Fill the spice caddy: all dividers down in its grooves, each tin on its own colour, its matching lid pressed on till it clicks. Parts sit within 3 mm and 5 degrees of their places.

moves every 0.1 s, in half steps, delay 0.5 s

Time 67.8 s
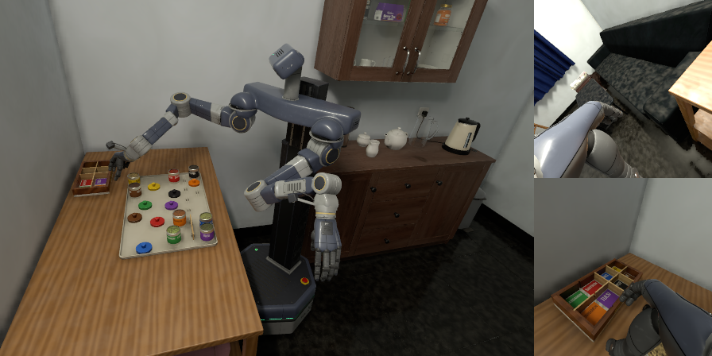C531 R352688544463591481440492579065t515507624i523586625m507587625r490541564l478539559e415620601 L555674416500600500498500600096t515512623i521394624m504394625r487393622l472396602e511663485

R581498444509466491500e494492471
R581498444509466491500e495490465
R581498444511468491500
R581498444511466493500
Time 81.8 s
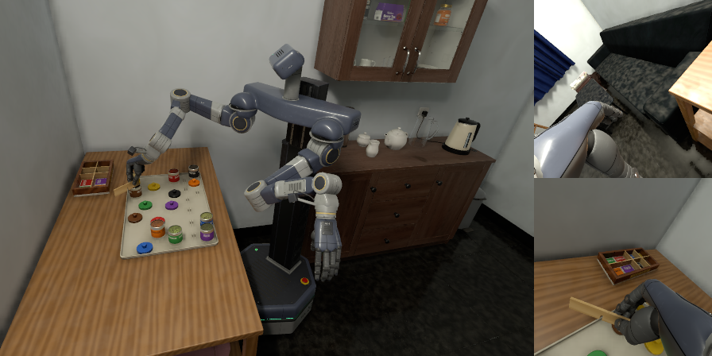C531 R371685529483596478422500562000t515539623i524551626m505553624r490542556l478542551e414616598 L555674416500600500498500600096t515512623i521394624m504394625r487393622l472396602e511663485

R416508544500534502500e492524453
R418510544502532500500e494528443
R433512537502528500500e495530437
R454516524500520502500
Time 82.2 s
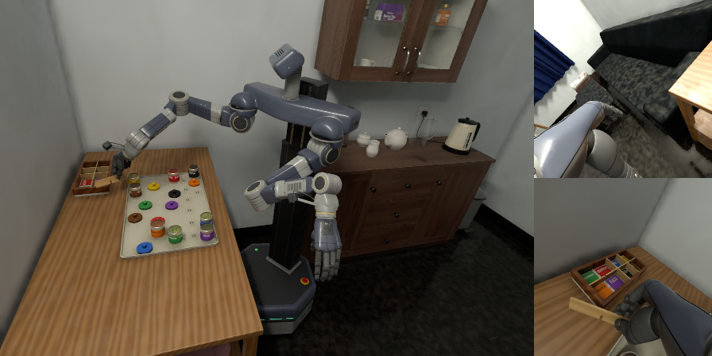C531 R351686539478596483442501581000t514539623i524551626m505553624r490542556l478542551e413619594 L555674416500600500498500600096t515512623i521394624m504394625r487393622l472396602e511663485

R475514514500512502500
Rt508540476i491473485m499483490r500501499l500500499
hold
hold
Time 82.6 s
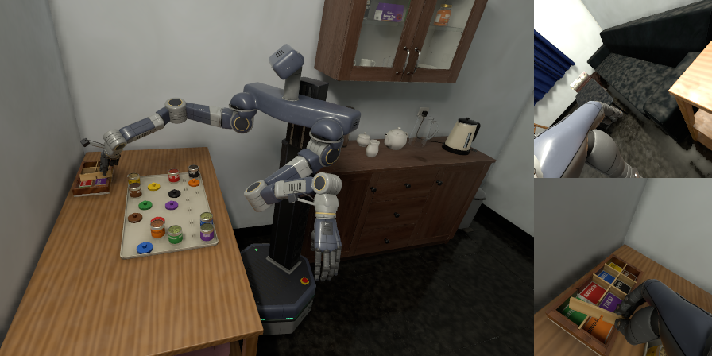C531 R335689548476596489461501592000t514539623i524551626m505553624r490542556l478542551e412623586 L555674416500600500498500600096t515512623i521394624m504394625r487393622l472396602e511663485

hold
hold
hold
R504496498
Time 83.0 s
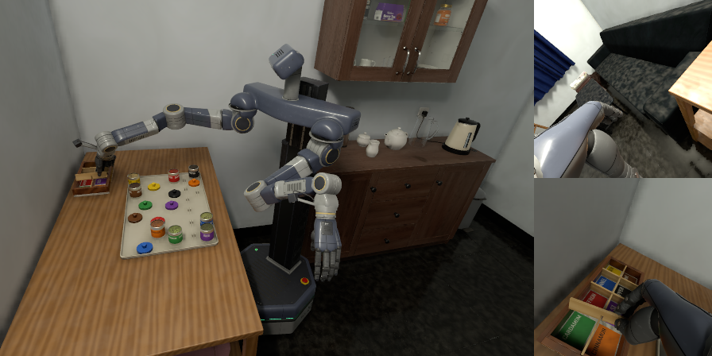C531 R330691550475596491468501595000t515539623i524550626m506553624r490543556l478542551e412627578 L555674416500600500498500600096t515512623i521394624m504394625r487393622l472396602e511663485

hold
hold
R504498500
hold
R504498502
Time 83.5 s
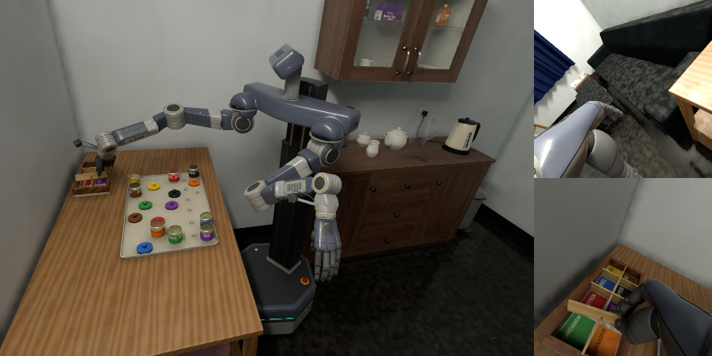C531 R330691550474596491468500595000t515539623i524550626m507553624r490543556l478542551e412627578 L555674416500600500498500600096t515512623i521394624m504394625r487393622l472396602e511663485

R503498508 B500500502
R502496520500502502500 B500500506
R502496530500504502500 B500500510
R503496540500506500500 B500500514
R501498548500508500500 B500500517
R502498555500508500500t509540475i491473483 B500500519
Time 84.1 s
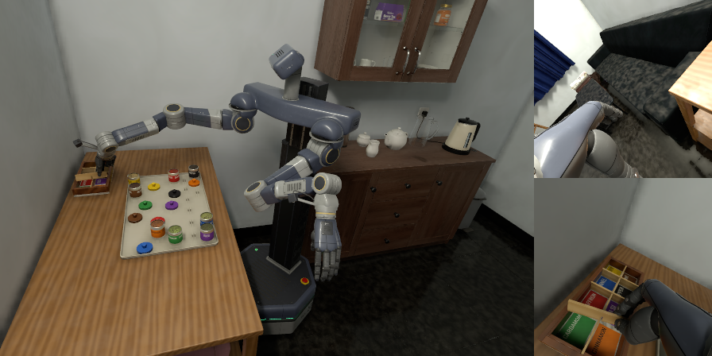C531 R330691550474596491468500595000t515539623i524550626m507553624r490543556l478542551e412627579 L555674416500600500498500600096t515512623i521394624m504394625r487393622l472396602e511663485

R503498559500508500500 B500500520
R502496561500508500500e500490532 B500500520
R501496559500508500500 B500500520
R501498555500508500500 B500500519
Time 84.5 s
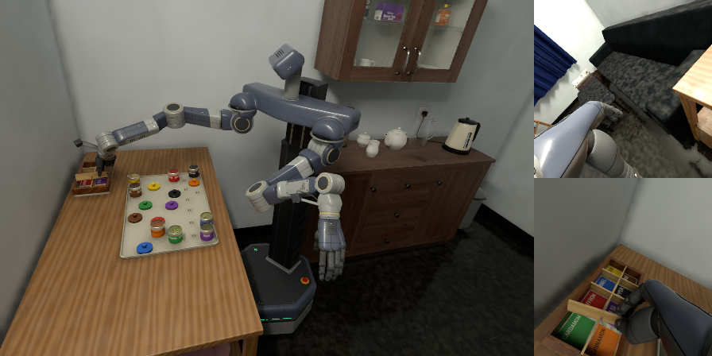C531 R330691550474596491468500595000t515539623i524550626m507553624r490543556l478542551e411627580 L560674417500600500495500600096t515512623i521394624m504394625r487393622l472396602e514663484

R501498549500506500500 B500500517
R500498543500506500500 B500500514
R501496533 B500500511
R502498519500502500500 B500500508
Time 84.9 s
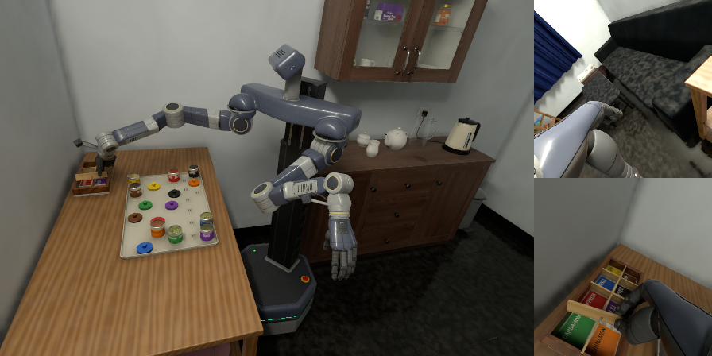C531 R330691550474596491468500595000t515539623i524550625m507553624r490543556l478542551e410625580 L568674418500600500489500599096t515512623i521394624m504394625r487393622l472396602e519663482

R502496509
hold
hold
hold
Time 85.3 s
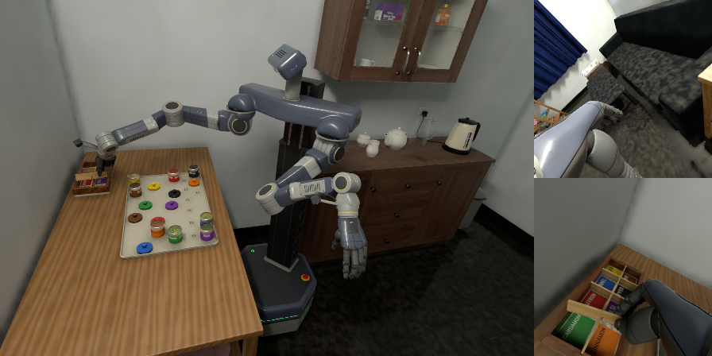C531 R330691550474596491468500595000t515539623i524550625m507553624r490543556l478542551e410625580 L576674420500600500484500599096t515512623i521394624m504394625r487393622l472396602e523663481

hold
R502500500506510501500
R500502498514520501500
R499506494518524500500
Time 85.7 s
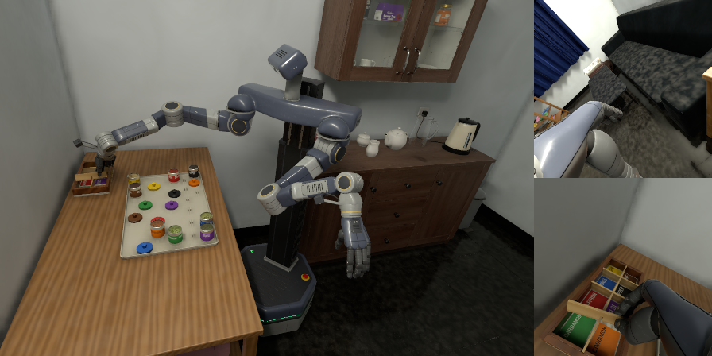C531 R330691549474596491467500594000t515539623i524550625m507553624r490543556l478542551e410625580 L577674420500600500483500599096t515512623i521394624m504394625r487393622l472396602e523663481

R501506496518524500500
R502506499512516501500
R504506501
R503502507
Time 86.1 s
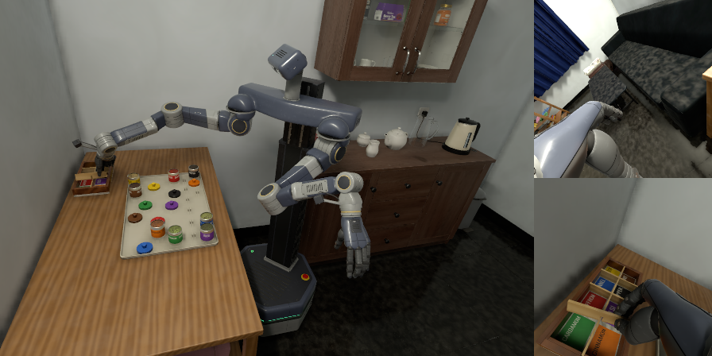C531 R330691550473596497474496596000t515539623i524550625m507553624r490543556l478542551e410627574 L577674420500600500483500599096t515512623i521394624m504394625r487393622l472396602e523663481

R502500509
R502500509
R503500505
hold
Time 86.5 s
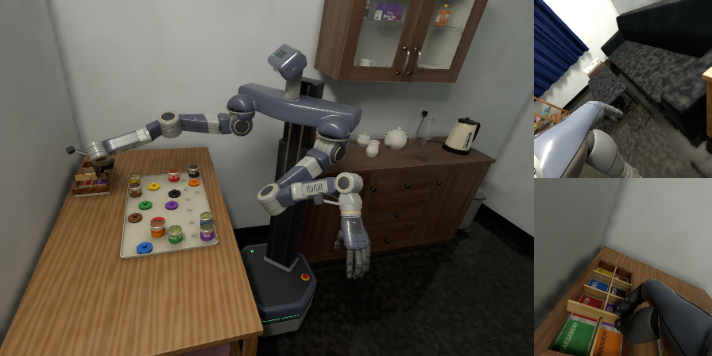C531 R329693549473596509486487598000t515539623i524550625m507553624r490543556l478542551e411631561 L577674420500600500483499599096t515512623i521394624m504394625r487393622l472396602e523663481

R506500501
R507500497t510540475
R507500496
R507498497
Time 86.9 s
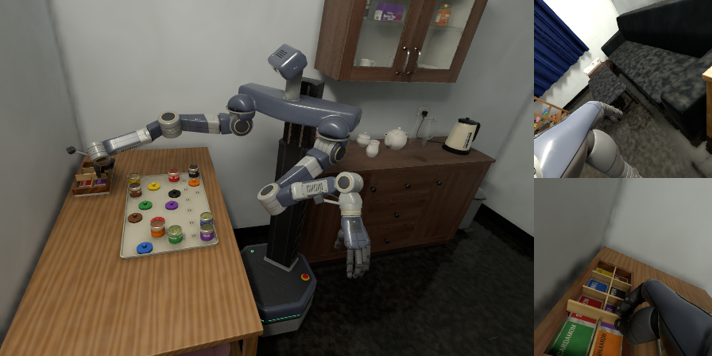C531 R329693550473596509485487598000t515539623i524550625m507553624r490543556l478542551e410631562 L577674420500600500483500599096t515512623i521394624m504394625r487393622l472396602e523663481

R506498501
R503498505
R503498507
R503502505
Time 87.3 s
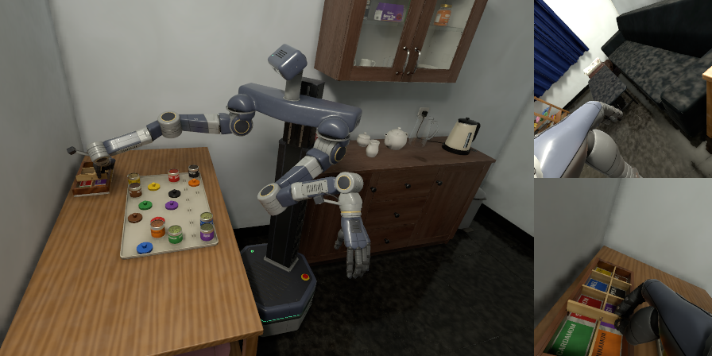C531 R330694550473596509486487598000t515539623i524550625m507553624r490543556l478542551e410631563 L577674420500600500483500599096t515512623i521394624m504394625r487393622l472396602e523663481

R502506500
R502508500500502500500
R502508499
R502508499
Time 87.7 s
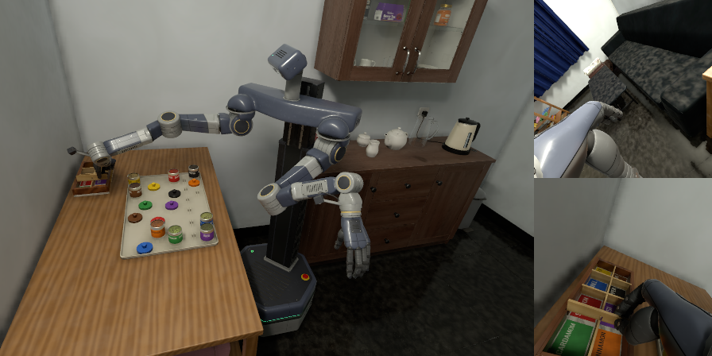C531 R330694550473596509485487598000t515539624i524550625m507553624r490543556l478542551e410631563 L577674420500600500483500599096t515512623i521394624m504394625r487393622l472396602e523663481

R502508500
R504508501
R504510501
R504510501
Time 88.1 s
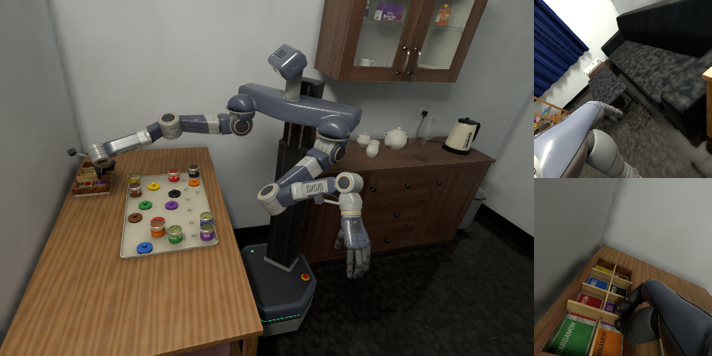C531 R329696550474596509486487598000t515539623i524550625m507553624r490543556l478542551e411633561 L577674420500600500483500599096t515512623i521394624m504394625r487393622l472396602e523663481

R504508501
R504506501
R504504501
R502502500
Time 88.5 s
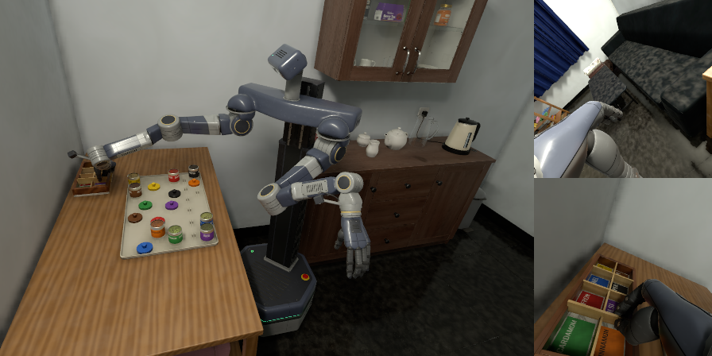C531 R329699550473596509486487598000t515539623i524550625m507553624r490543556l478542551e411635561 L577674420500600500483500599096t515512623i521394624m504394625r487393622l472396602e523663481

hold
R504500501
hold
Rt509535480i492476486m498486492
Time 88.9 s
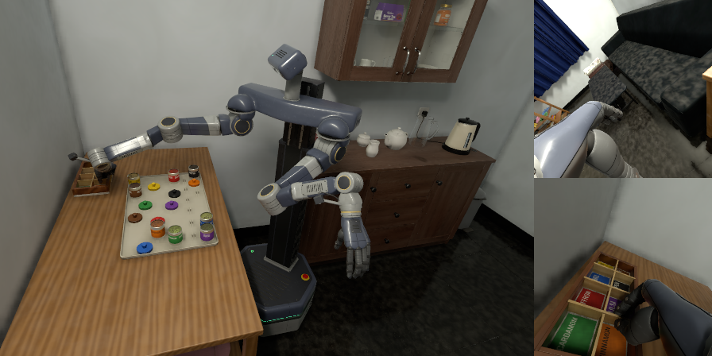C531 R329701550473596509486487598000t515539623i524550625m507553624r490543556l478542551e411636560 L577674420500600500483500599096t515512623i521394624m504394625r487393622l472396602e523663481

Rt504516494i497490495m499494497
R504498501t500499500i500501500m499500500
Rt500498500i500502500m499502500
R504494501t500497500i500503500m500503500
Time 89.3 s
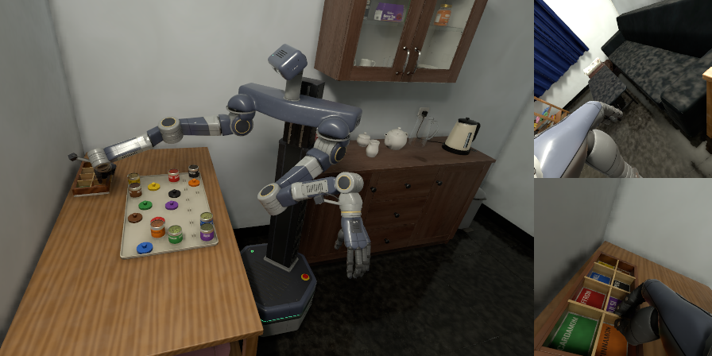C531 R329701550473596509486487598000t515539623i524550625m507553624r490543556l478542551e411636559 L577674420500600500483500599096t515512623i521394624m504394625r487393622l472396602e523663481

R504478501t500497500i500503500m500504500
R506458499500498500500t500490500i501513500m500511500r500499504l501499503
R522452493500490500500t500483500i501521500m500518500e491458545
R543460483500480498500t500477500i500521500m500523500r500498507l501498506e493452566
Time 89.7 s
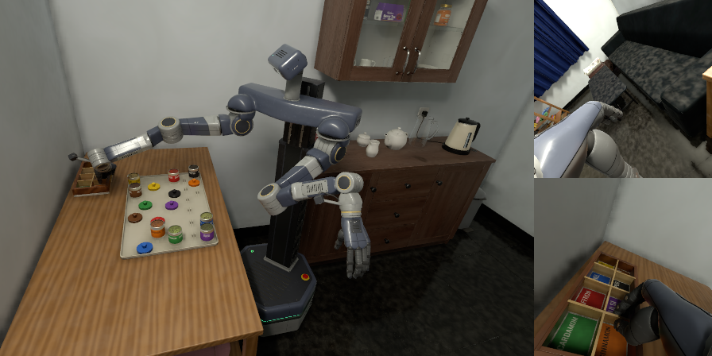C531 R329701550473596509486487598001t515537624i525551626m507554625r490543556l478542551e411636559 L577674420500600500483500599096t515512623i521394624m504394625r487393622l472396602e523663481

R559470477500474498500t500479501i499524500m500522501r500499504l500499503e496456567
R569478469501470496500t500486500e503464558
R576484467501466496500i499510500r500500502l500500502e504472552
R578490467503464497500r500500502e505474540
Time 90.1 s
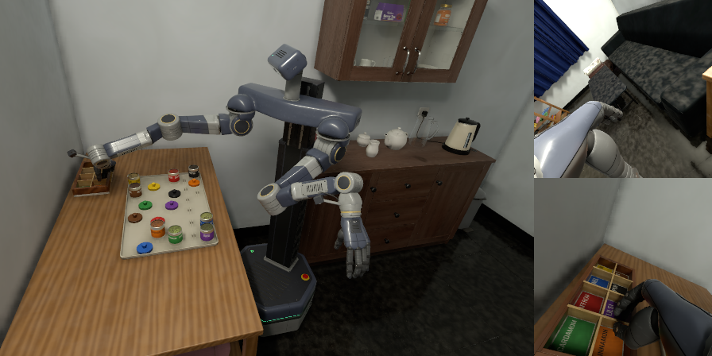C531 R331694549473596508483487598022t515528624i525563626m507565625r490542558l478541553e410631565 L577674420500600500483499599096t515512623i521394624m504394625r487393622l472396602e523663481

R576486465503464497500r500500502
R576488465503464495500r500500502l501500502
R576490467503466497500
R574492466503466497500e505480514
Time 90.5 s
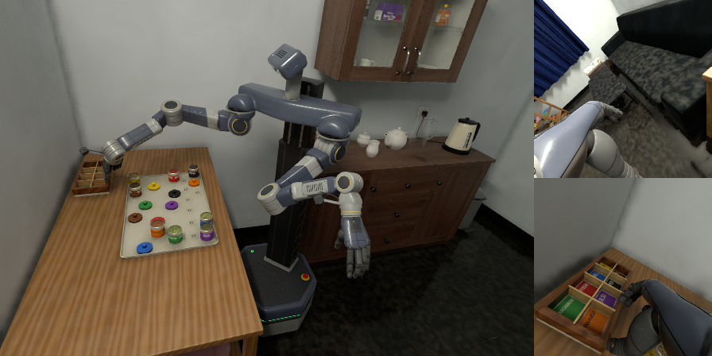C531 R345689543474597503461487591064t515507624i524586626m507586626r490541562l478540556e410622580 L577674420500600501483499599096t515512623i521394624m504394625r487393622l472396602e523664481

R574494464503464497500r500500501e503480503
R576496465503464497500e503486505
R576498467503466497500e502488500
R573498468504466499500e500492492
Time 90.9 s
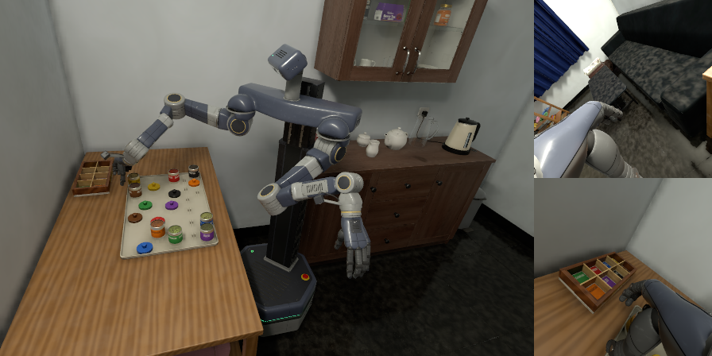C531 R361687536476597499438485577066t515506624i524587626m507587626r490541565l479539559e411617586 L577674420500600500483499599096t515512623i521394624m504394625r487393622l472396602e523663481

R574500466504466499500e499492487
R574500466504466499500e497492485
R574498466504464499500e498494481
R574498464504464499500e497492477
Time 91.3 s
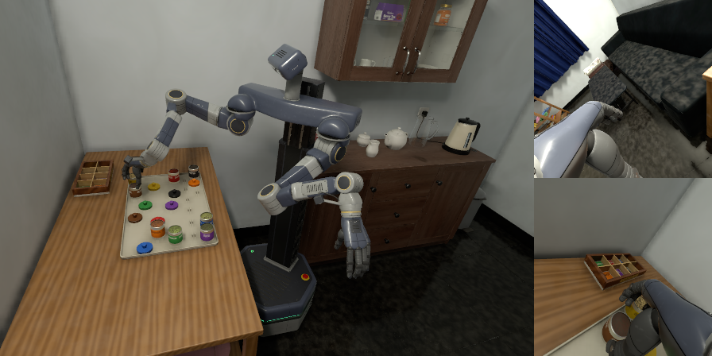C531 R378687528479598495420485558066t515506624i524587626m507587626r490541566l479539559e412613588 L577674420500600500483499599096t515512623i521394624m504394625r487393622l472396602e523663481

R574500466504466499500e496498472
R574498466504466499500e495498470
R574498466502466499500e499500463
R574500466504466499500e498500458
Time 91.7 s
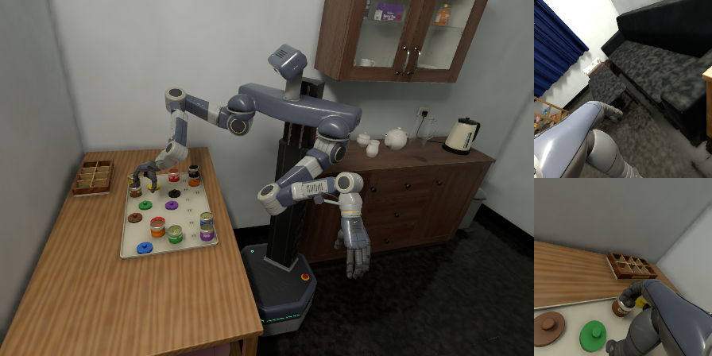C531 R394687520480598493407484534066t515506624i524587626m507587626r490541566l479539559e412611585 L577674420500600500483500599096t515512623i521394624m504394625r487393622l472396602e523663481

R574500466504464501500e498502454
R574498464504464501500e499502451
R576500467504466501500e501504445
R574500466504466501500e503504443
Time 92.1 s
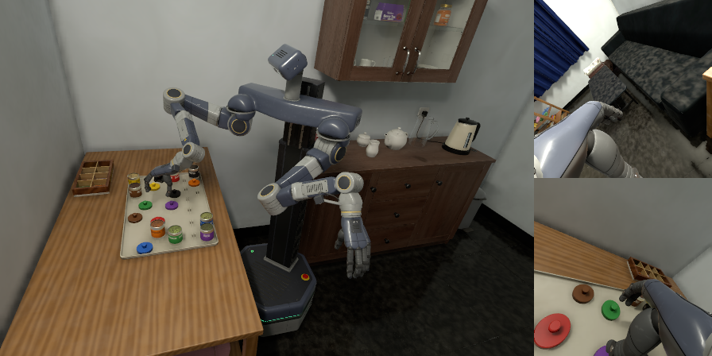C531 R410687513483598491402484508066t515506624i524587626m507587626r490541566l479539559e411611578 L577674420500600500483500599096t515512623i521394624m504394625r487393622l472396602e523663481

R574500466504466501500e506504442
R574498466504466501500e508504442
R574498466501464502500e512506441
R574500466501464502500e514508442
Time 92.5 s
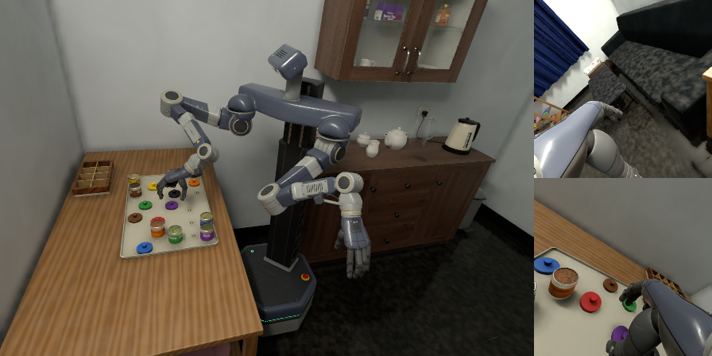C531 R426687505484598491403483481066t515506624i524587626m507587626r490541566l479539559e411611567 L577674420500600500483500599096t515512623i521394624m504394625r487393622l472396602e523663481

R573502468504466501500e518506441
R569502467504468501500e520502443
R558506473501474502500
R541514483500480502500
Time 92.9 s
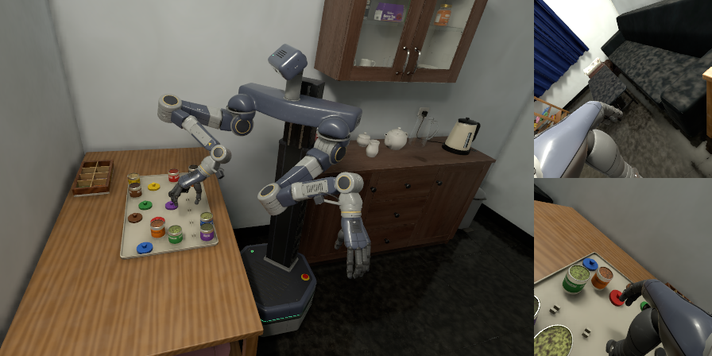C531 R442687498486598489412482456066t515506624i524587626m507587626r490541566l479539559e413612554 L577674420500600500483500599096t515512623i521394624m504394625r487393622l472396602e523663481

R525514491500488500500
hold
hold
R500500502
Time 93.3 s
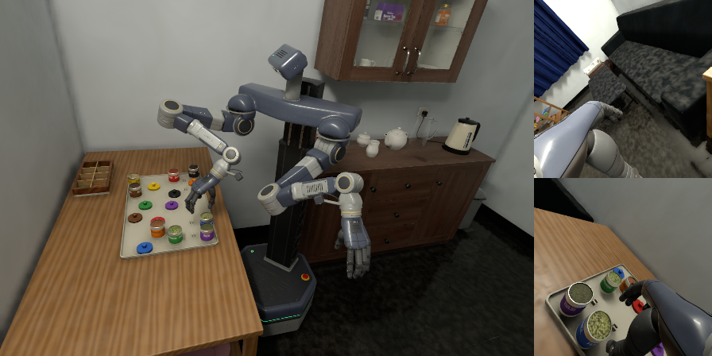C531 R457688491486598488425482436066t515506624i524587626m507587626r490541566l479539559e418613541 L577674420500600500483499599096t515512623i521394624m504394625r487393622l472396602e523663481

hold
R501506502t500506501i500496500m499495500
R501520502
R501528502t500506500m500495499
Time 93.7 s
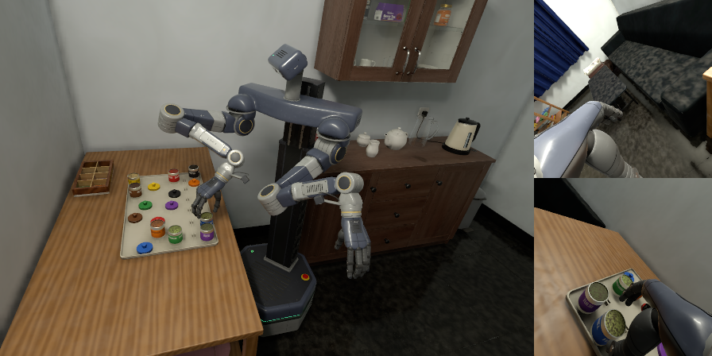C531 R460690489487598488428482432066t515506624i524587626m507587626r490541566l479539559e418615539 L577674420500600500483499599096t515512623i521394624m504394625r487393622l472396602e523663481

R501526502i500496500m500495500e504516491
R501518502t500503500i500495500m500495500e504504491
Rt500504500m500495500e500504498
Rt500504500i500495500m500495500
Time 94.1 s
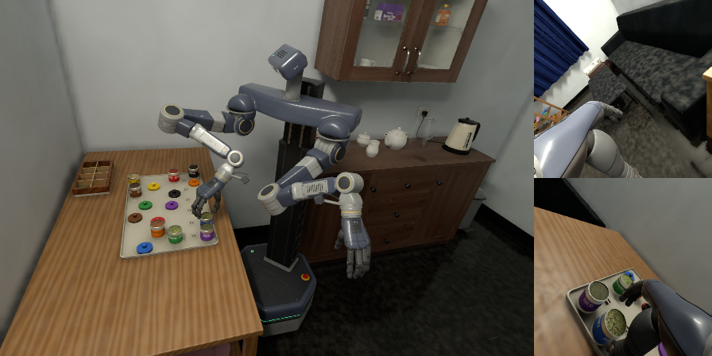C531 R460692490487598488428482433059t515510625i524584626m506583626r490541566l479539559e418617538 L577674420499600500483499599096t515512623i521394624m504394625r487393622l472396602e523663481

Rt500504500i500495500m500495500
Rt500499500i500494500m500499500
Rt500502499i500498499m500498499
Rt501510498i499496499m500495498r500500498l500500499
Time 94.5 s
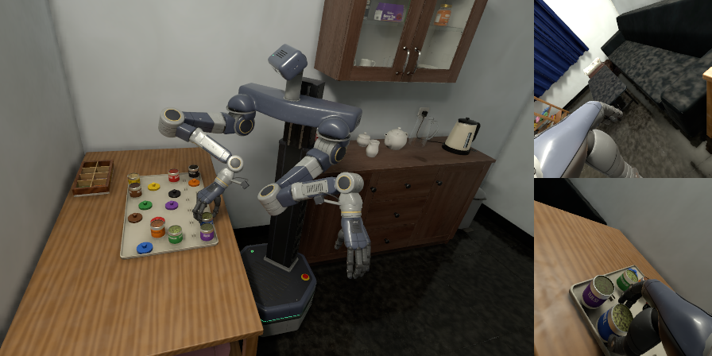C531 R460696490487598488428482432049t515514625i524579626m506578626r490541566l479539559e419619537 L577674420499600500483499599096t515512623i521394624m504394625r487393622l472396602e523663481

Rt501518498i499494499m500492498r500500497l500500497
Rt501519497i499493499m500492498l501500497
Ri499491499m500491498r500500497
R497488503500502500500m500490498r500500497l501501498
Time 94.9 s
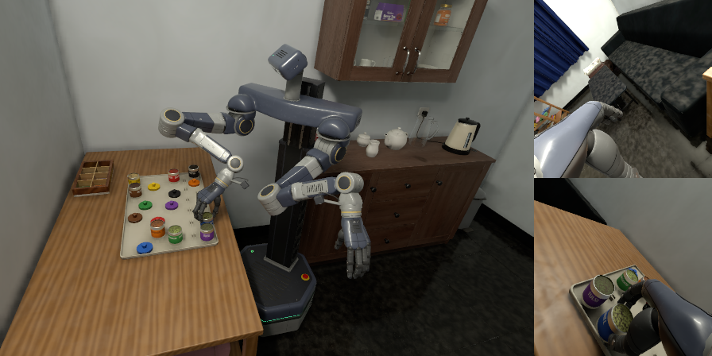C531 R460696490487598488428482433047t515514625i524575626m506576626r490541566l479539559e419619537 L577674420500600500483499599096t515512623i521394624m504394625r487393622l472396602e523663481

R488470507l500500498
R467458519500506500500t501518497r500500497l500500498e482458549
R438460535500510500500l500500498e476448583
R419470547500512500500
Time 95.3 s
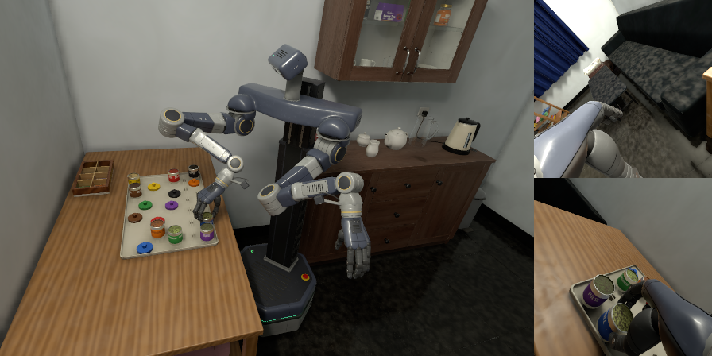C531 R460696490487598488428482432044t515517624i524576625m506575625r490541563l479539557e419619537 L577674420499600500483499599096t515512623i521394624m504394625r487393622l472396602e523663481

R410478551500514500500r500501497l500501498e472490635
R406482550500514500500e479520649
R406484552500514500500
R406482552500514502500t500518497r500501499l500501499e514500633
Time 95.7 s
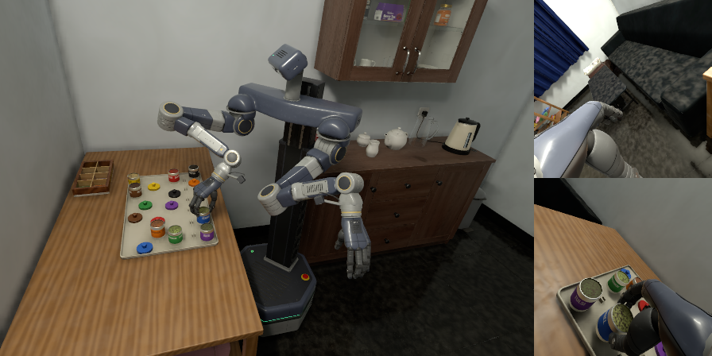C531 R452689493487598489425483436043t515517624i524575626m506575625r490540560l479540554e415611548 L577674420499600501483499599096t515512623i521394624m504394625r487393622l472396602e523663481

R406482550500514502500e524504623
R408484550498514501500e532494606
R406482552498516501500r499501499e537478585
R406482552500516500500e539474571
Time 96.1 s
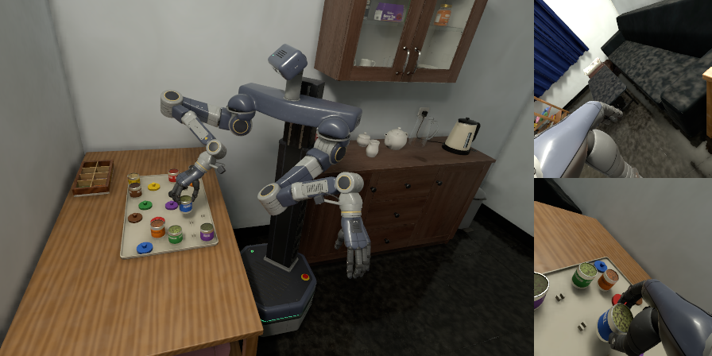C531 R432685504486599490419483444043t515517624i524575626m506575625r490541557l478541552e411611578 L577674420500600500483499599096t515512623i521394624m504394625r487393622l472396602e523663481

R408482550500514500500e537490562
R408484548500514502500
R408486550500514502500
R406488550500514500500
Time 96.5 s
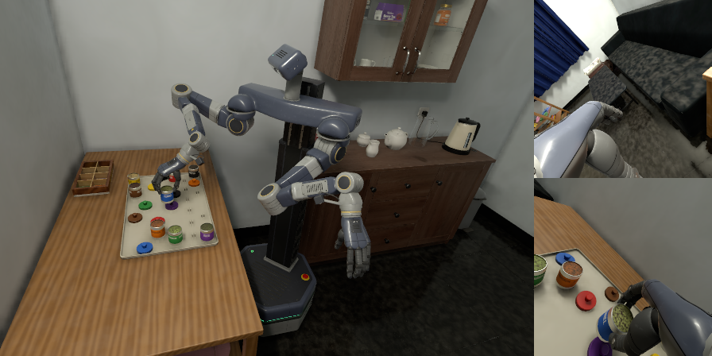C531 R411682515484598491413482453043t515517624i524575626m506575625r490542556l478542551e418609602 L577674420500600500483500599096t515512623i521394624m504394625r487393622l472396602e523663481

R406492552500516500500
R408496550500516502500
R408498550500514502500
R408498550500514500500e498504500
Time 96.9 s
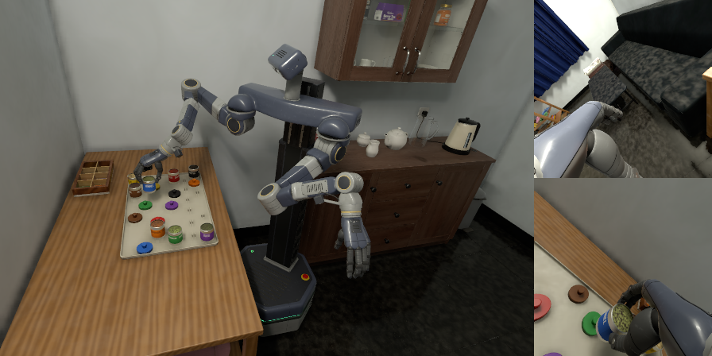C531 R389679525484598493409482463043t515517624i524575626m506575625r489543556l478542551e425607614 L577674420500600500483500599096t515512623i521394624m504394625r487393622l472396602e523663481

R407500552500514500500e494502492
R408502550500514502500e489506487
R408504550500514502500
R406502550500516502500
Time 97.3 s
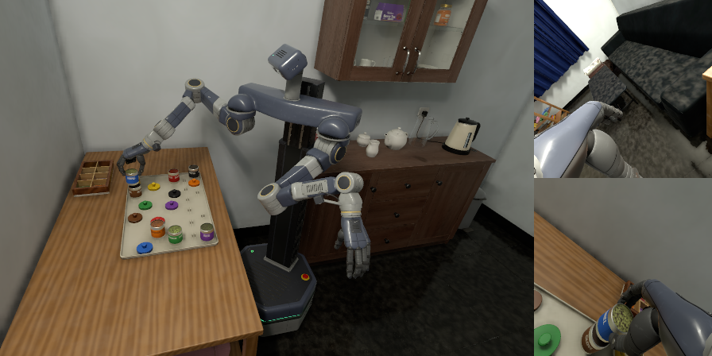C531 R368678536483598495405482473043t515517624i524575626m506575625r489543556l478542551e427609618 L577674420500600500483500599096t515512623i521394624m504394625r487393622l472396602e523663481

R408504550500516502500e475522474
R408504550500514502500e473520467
R408504548500514502500
R411504547502514500500
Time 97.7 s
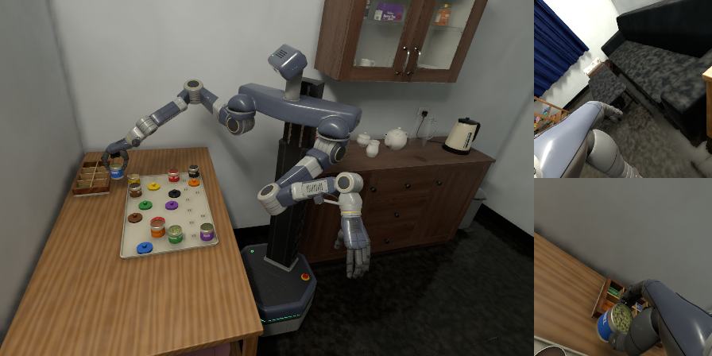C531 R347679547483598497403483483043t515517624i524575626m506575625r489543556l478542551e425610616 L577674420500600500483500599096t515512623i521394624m504394625r487393622l472396602e523663481

R413506545502514500500
R427510538500512502500
R450516527500508502500
R474512514
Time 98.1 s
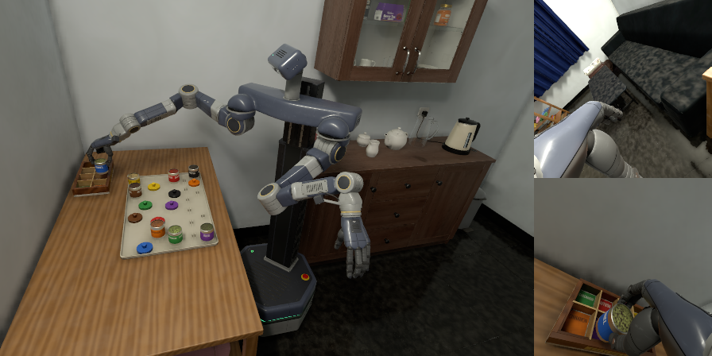C531 R325681558482598498402482494043t515517624i524575626m506575625r489543556l478542551e420616609 L577674420500600500483500599096t515512623i521394624m504394625r487393622l472396602e523663481

R493504504
hold
hold
hold
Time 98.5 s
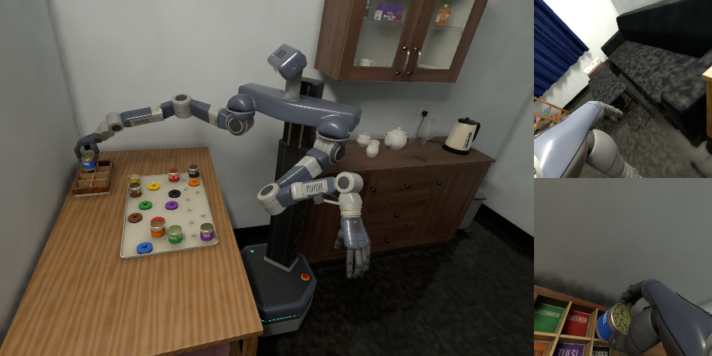C531 R309683566483599500402483503043t515517624i524575626m506575625r489543556l478542551e415625599 L577674420500600500483500599096t515512623i521394624m504394625r487393622l472396602e523663481

R502510500499500498500
R502524499497500495500e495510485
R502532499
R502530500
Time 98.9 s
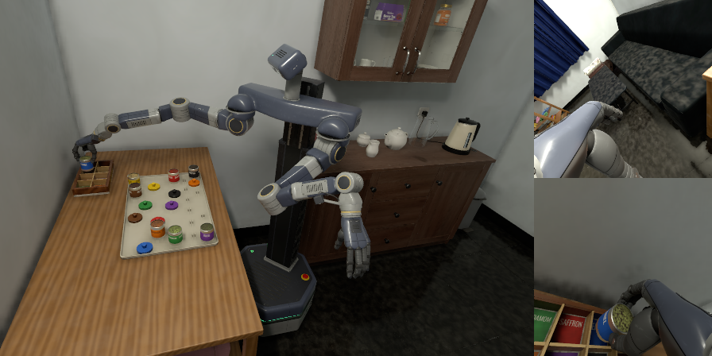C531 R308684566482598500402482503043t515517624i524575626m506575625r489543556l478542551e414626598 L577674420500600500483500599096t515512623i521394624m504394625r487393622l472396602e523663481

R504526501
R504516501t502518497
R504506501
hold
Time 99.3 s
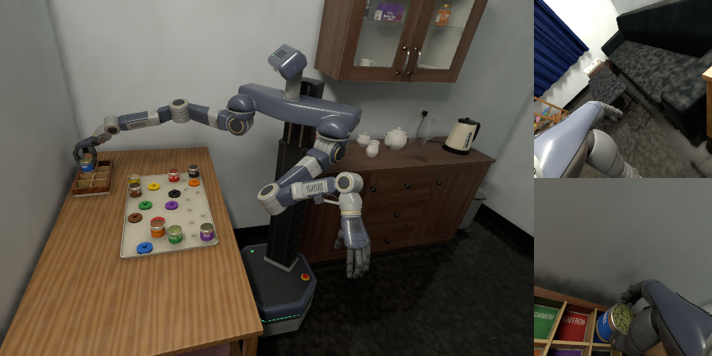C531 R308689566485599499401485503043t515517624i524575626m506575625r489543556l478542551e413628596 L577674420500600500483500599096t515512623i521394624m504394625r487393622l472396602e523663481

hold
R504498499t500509499i500496499m500496499
R504500499t499500500i500499500m500500501
R504498501t500499500i500502500m500502500
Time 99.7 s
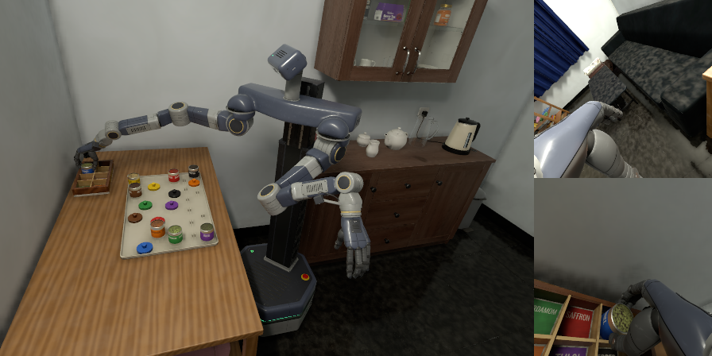C531 R308694566485599499401485503043t515517624i524575626m506575625r489543556l478542551e413631596 L577674420500600500483500599096t515512623i521394624m504394625r487393622l472396602e523663481

R504494501t500498500i500503500m500503500
R502482500t500497500i500504500m500504499
R504470499t500493500i500508500m500508500r500499502l500500501
R514460493t500492500i500509500m500509500r501497503l500500503
R526458484500498498500t500495500r500498506l500499504
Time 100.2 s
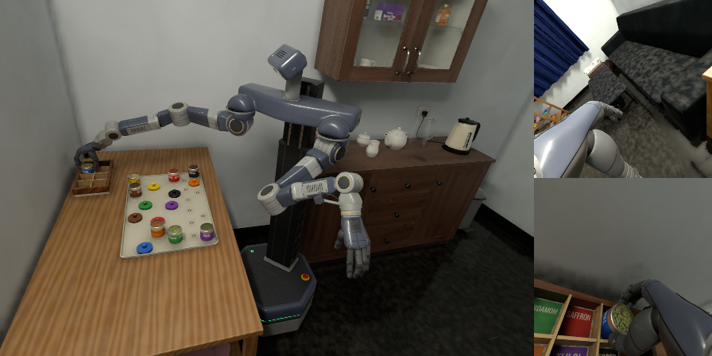C531 R308694566484599499401485503046t515515625i524576626m506576626r489543556l478542551e413631596 L577674420500600500483500599096t515512623i521394624m504394625r487393622l472396602e523663481

R548468464500494498500r500499504l501498506
R571482443500492498500r500500503e515458530
R583492435500490498500r500500502e514458526
R588496433499490496500r500500502e510468517
